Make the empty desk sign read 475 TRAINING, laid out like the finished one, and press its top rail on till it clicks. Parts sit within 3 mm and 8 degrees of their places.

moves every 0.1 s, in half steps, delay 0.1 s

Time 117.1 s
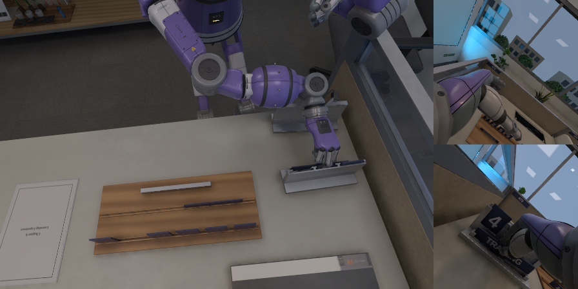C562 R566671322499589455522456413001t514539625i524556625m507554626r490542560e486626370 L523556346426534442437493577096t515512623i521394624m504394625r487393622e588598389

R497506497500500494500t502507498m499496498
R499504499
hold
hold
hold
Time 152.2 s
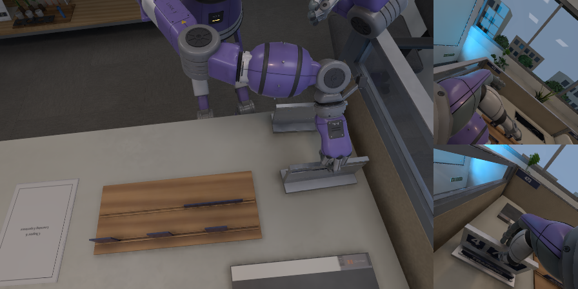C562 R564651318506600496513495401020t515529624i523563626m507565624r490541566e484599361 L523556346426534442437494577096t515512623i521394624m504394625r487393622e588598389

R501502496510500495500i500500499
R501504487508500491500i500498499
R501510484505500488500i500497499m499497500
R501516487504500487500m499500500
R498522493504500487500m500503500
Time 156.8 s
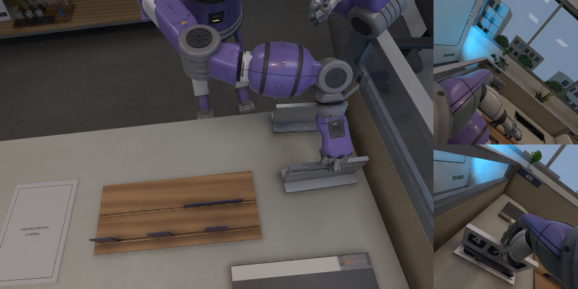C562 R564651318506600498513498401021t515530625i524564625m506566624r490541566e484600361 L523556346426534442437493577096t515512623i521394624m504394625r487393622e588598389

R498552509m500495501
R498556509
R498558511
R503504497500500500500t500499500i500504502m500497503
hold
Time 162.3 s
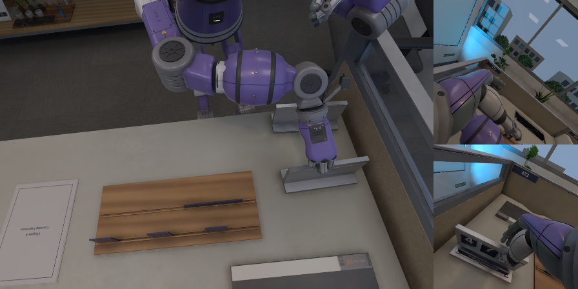C562 R558649317516599503512501401020t515530625i524564626m507564625r490540565e470601355 L523556346426534442437493577096t515512623i521394624m504394625r487393622e588598388

R535510515498500517500
R520516510498500509500
R507520504499500504500
R503518503
R500522506
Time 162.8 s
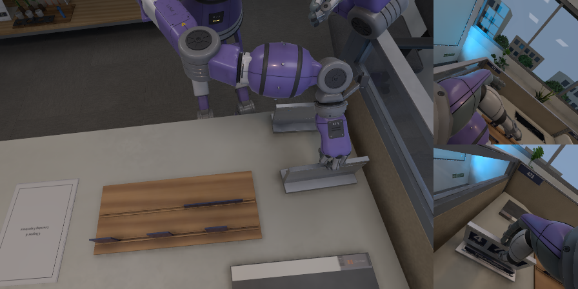C562 R564651319505600501512501401019t515530625i523564625m506564624r490540566e484600361 L523556346426534442437493577096t515512623i521394624m504394625r487393622e588598388

R499526507m500501501
R499532507
R500536508m500501502
hold
hold
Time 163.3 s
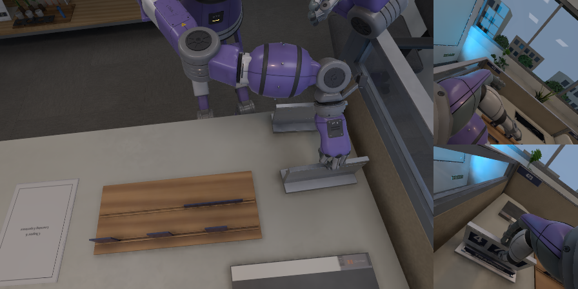C562 R564652320506600499512498401019t515530625i523564625m506563624r490540566e484601361 L523556346426534442437494577096t515512623i521394624m504394625r487393622e588598389

Ri501500501m500502503
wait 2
Ri501501501m500503503
R499532507
R500518506e499502501
R500502500m499504503e500492500
R502496489506500497500e497494500
R502492477505500491500e493496496
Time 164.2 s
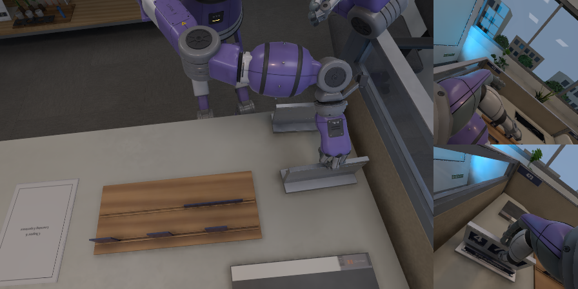C562 R564652320505600500512499401020t515530625i524565626m506564625r490540566e484600361 L523556346426534442437493577096t515512623i521394624m504394625r487393622e588598389

R499498475502500489500
R498508482501500487500i499500499m501499499
R500516492501500487500m501498498
R498518496502500489500t500504499i499495499m500493498
R499520501502500489500t500506500i500495500m500493499
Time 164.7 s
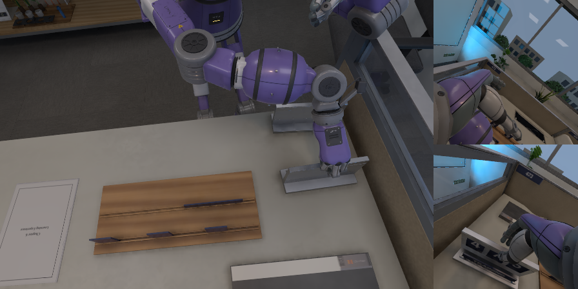C562 R564652315514599502512500401020t515530625i524564625m506566626r490540566e481601360 L523556346426534442437493577096t515512623i521394624m504394625r487393622e588598388

R497518500501500490500t500505500
R500512500501500493500t500504500i500496500m500495500
R500506500t500499500i500495500m500500499
Rt500502499i500499500m500499499
Rt500506498m500498499r500500498
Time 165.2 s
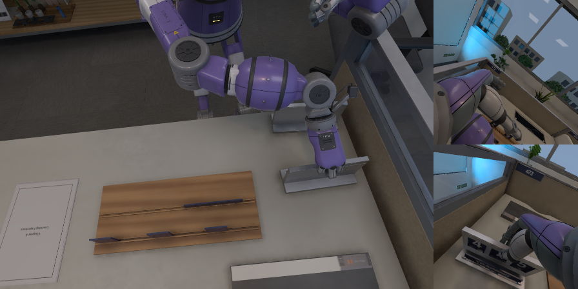C562 R564655315521598503512501401011t515533625i524559626m506560625r490540566e478604358 L523556346426534442437493577096t515512623i521394624m504394625r487393622e588598388

R500500500i499499499r500500497
R500496500m500497499r500500497
R500494500r500500497
R500494500r500501498
Rt501504499
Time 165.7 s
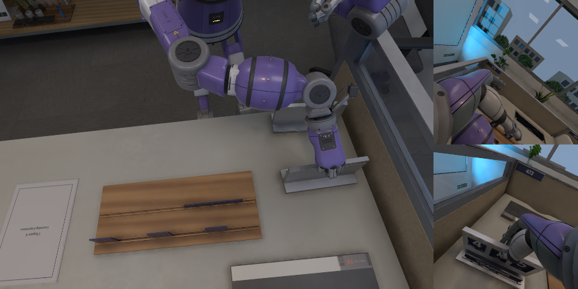C562 R564655315521598503512501401010t515535624i523560626m507560625r490540562e478604358 L523556346426534442437493577096t515512623i521394624m504394625r487393622e588598388

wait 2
R500500500t501503499m500498499
Rt500501500i500499500m500499500
R500502500t500499500i500501500m500501500
R500504500t500499500i500502500m500502500
Rt500498500i500503500m500502500
R497498500t500498500i500503500m500503500
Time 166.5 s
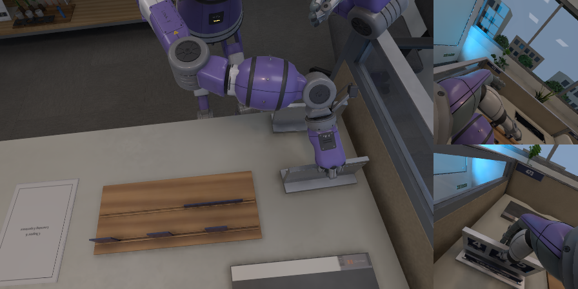C562 R564655315521598503512501401013t515533624i523561626m507561625r490541561e478604358 L523556346426534442437493577096t515512623i521394624m504394625r487393622e588598388

R496478502t500494500i500506500m500506500r500500501
R492458500499500499500r500499503
R471450506495498490500r500499504
R445454509491498481500
R421464515487496472500r500500502e368506466
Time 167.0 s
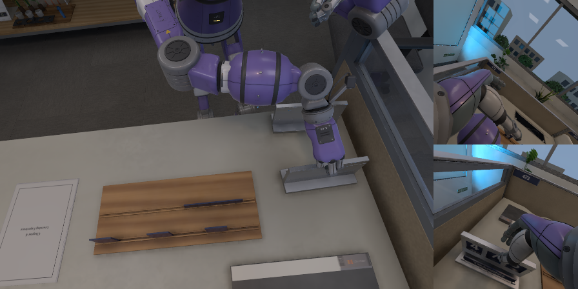C562 R560647316525597501513498401025t515527624i523567626m507567626r490540564e473602356 L524556346426534442437493577096t515512623i521394624m504394625r487393622e588598388

R412476519486496468500e359512476
R410482521487496467500
R416484521489496468500
R433486517490496475500 L500500500
R450492513492498482500
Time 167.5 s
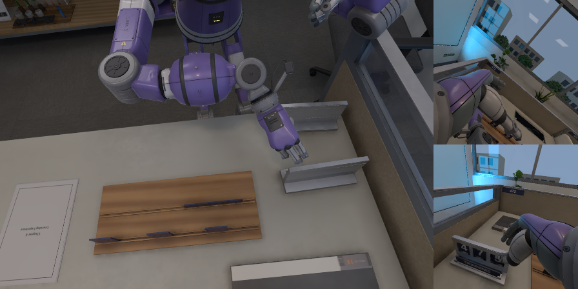C562 R540640320551586491513481403026t515527624i523567626m507567626r490540566e439606351 L523556346426534442437493577096t515512623i521394624m504394625r487393622e588598389

R475496507497498489500
hold
hold
hold
hold
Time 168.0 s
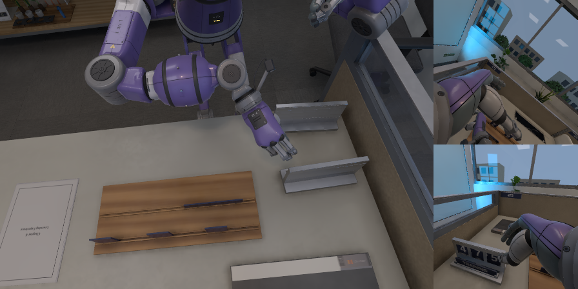C562 R535639321557582489513478403026t515527624i523567626m507567626r490540566e429609353 L523556346426534442437493577096t515512623i521394624m504394625r487393622e588599389

hold
hold
hold
hold
hold
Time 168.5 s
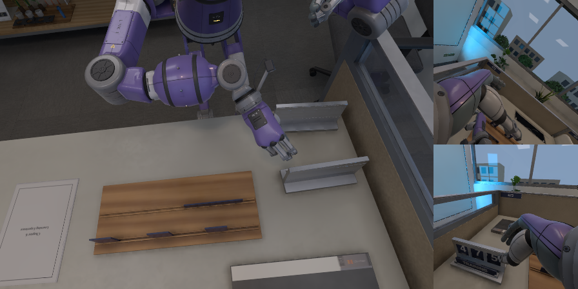C562 R535639321556582489513478403026t515527624i523567626m507567626r490540566e429609353 L523556346426534442437493577096t515512623i521394624m504394625r487393622e588598389

done
